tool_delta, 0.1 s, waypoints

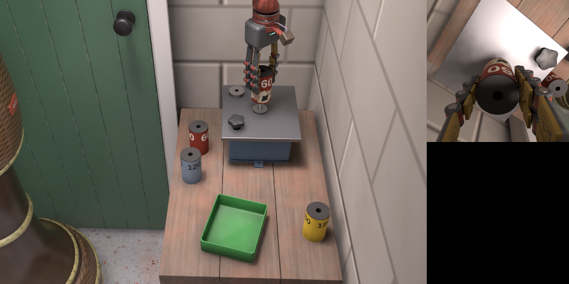R 118 750 1018, 1 100 0, -80 1 -60, 52. Camera 976, -1 69 72, 100 1 0

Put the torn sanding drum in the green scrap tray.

R500500470500499501490
